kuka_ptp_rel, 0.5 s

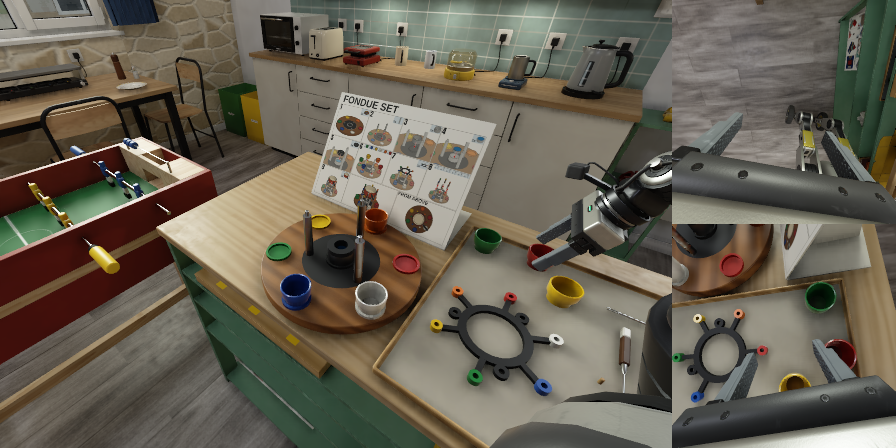R joints 68 114 -96 85 -47 52 -73, 255 -620 109, 44 19 -88, 41 -91 0, 77. L joints 117 78 -94 121 -73 106 -135, 330 330 286, 0 0 -100, 0 -100 0, 110. Torso joints 439. Base. Head -34 37. Camera 112 -49 506, 66 -45 -61, -56 -83 0

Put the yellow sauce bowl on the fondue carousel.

R: PTP_REL {A1 7.56, A2 3.23, A3 -12.98, A4 -7.13, A5 5.68, A6 1.26, A7 -13.41}
L: PTP_REL {A1 -0.04, A2 0.07, A3 -0.03, A4 0.01, A5 -0.05, A6 -0.05, A7 -0.06}
